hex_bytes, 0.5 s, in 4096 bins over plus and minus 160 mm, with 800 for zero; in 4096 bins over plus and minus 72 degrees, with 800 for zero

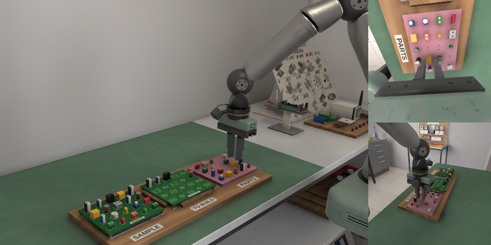R 165 478 1124, 0 100 0, -70 0 72, 20. Camera 1397, 1 32 95, 100 -3 0

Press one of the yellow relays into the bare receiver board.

8047F6909800800800D21
